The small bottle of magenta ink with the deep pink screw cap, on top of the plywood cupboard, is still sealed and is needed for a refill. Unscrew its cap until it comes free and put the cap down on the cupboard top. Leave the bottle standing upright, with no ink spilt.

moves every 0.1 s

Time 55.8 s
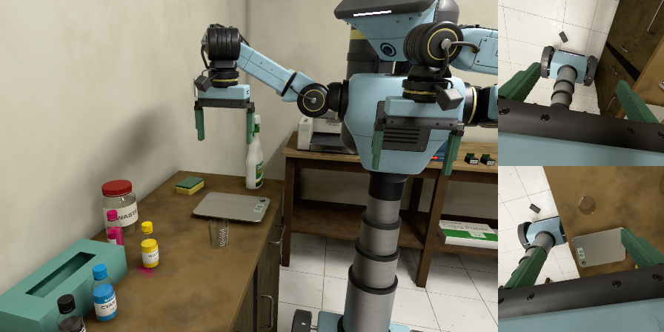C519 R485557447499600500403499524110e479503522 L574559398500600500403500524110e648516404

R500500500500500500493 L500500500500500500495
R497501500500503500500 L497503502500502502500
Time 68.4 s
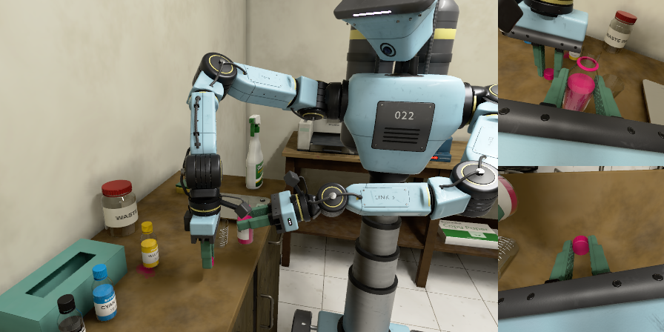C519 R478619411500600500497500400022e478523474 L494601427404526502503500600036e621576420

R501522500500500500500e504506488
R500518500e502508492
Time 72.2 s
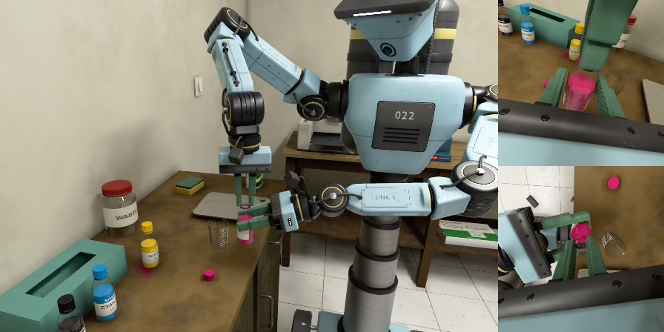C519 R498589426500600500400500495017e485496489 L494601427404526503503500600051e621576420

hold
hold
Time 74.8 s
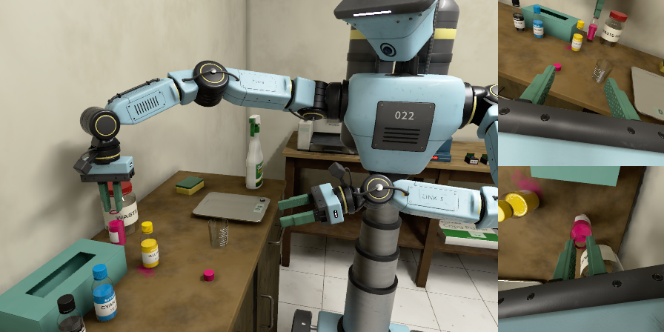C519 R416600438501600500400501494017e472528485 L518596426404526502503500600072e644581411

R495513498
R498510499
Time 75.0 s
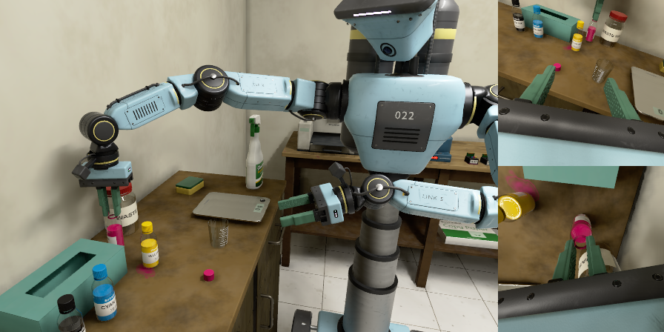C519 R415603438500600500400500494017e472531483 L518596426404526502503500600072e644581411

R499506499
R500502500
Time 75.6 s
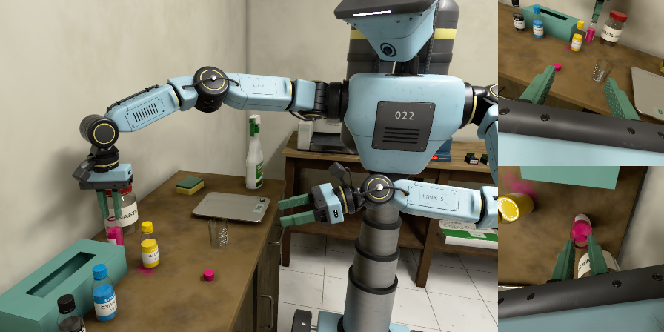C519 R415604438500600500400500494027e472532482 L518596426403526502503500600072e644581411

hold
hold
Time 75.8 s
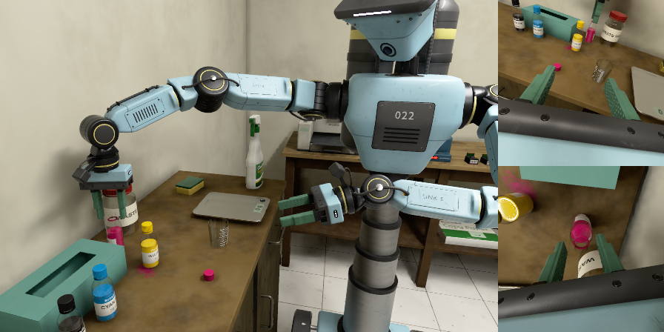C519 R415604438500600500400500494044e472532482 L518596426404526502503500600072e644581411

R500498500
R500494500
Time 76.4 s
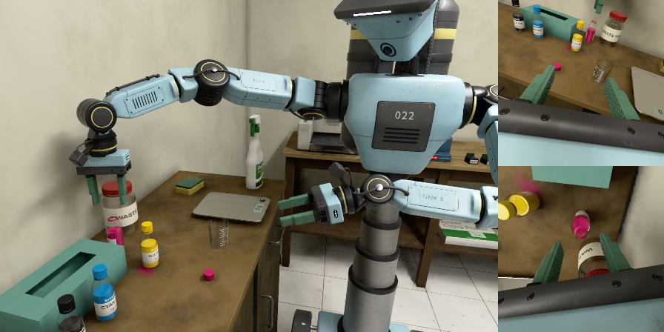C519 R415593438500600500400500494054e473527484 L518596426403526503503500600072e644581411

R500464500500500500506
R500471500
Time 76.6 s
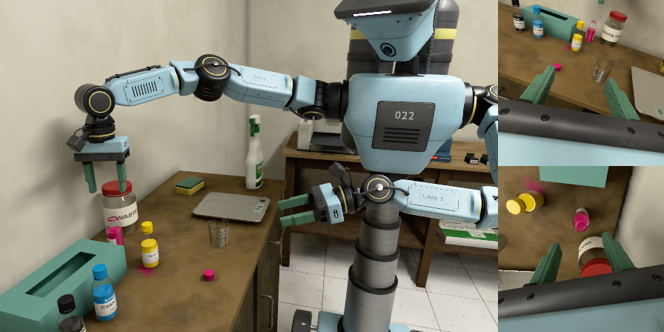C519 R415585438500600500400500494060e473524484 L518596426403526503503500600072e644581411

R500482500
R500491499
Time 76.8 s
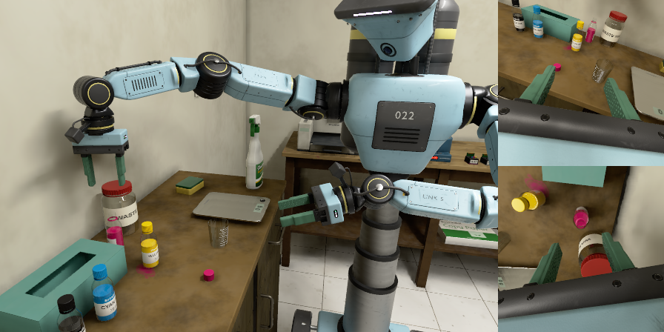C519 R415582438500600500400500494060e474523484 L518596426403526503503500600072e644581411

hold
hold
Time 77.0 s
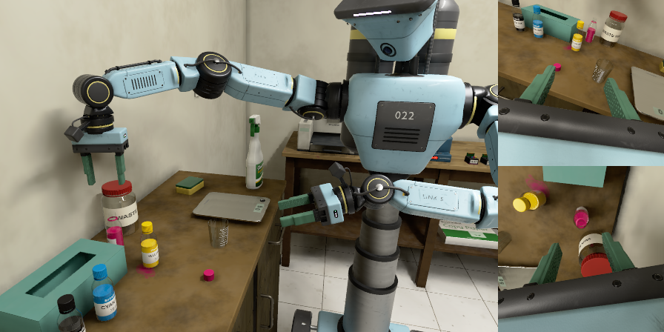C519 R415581438500600500400500494060e474523484 L518596426403526502503500600072e644581411

hold
hold
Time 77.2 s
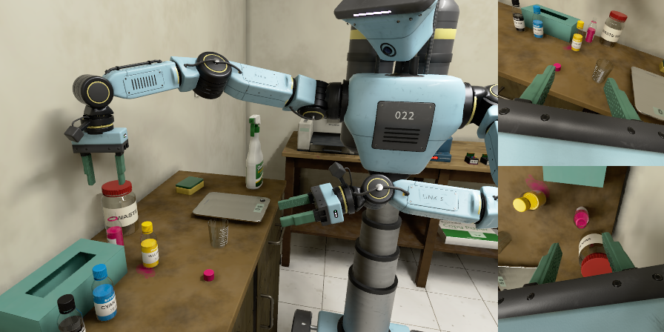C519 R415581438500600500400500494060e474523484 L518596426404526502503500600072e644581411

hold
hold
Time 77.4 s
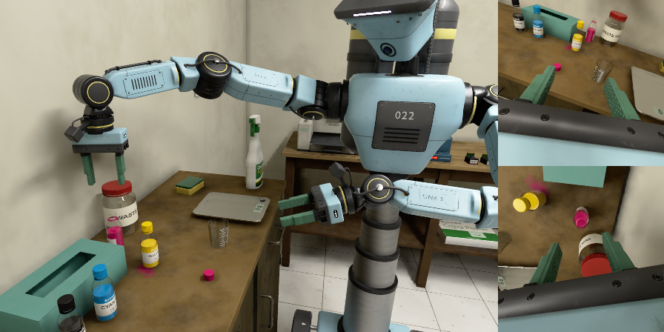C519 R415581438500600500400500494060e474523484 L518596426403526502503500600072e644581411

hold
hold
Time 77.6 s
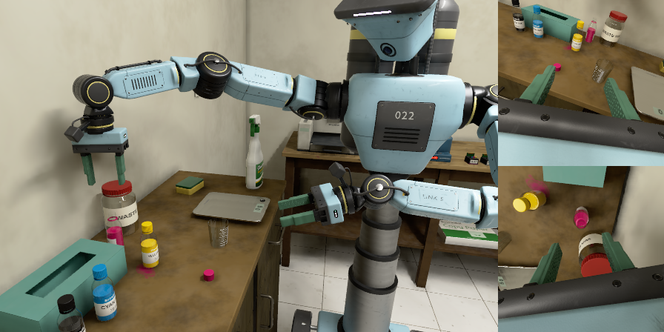C519 R415581438500600500400500494060e474523484 L518596426403526502503500600072e644581411

done
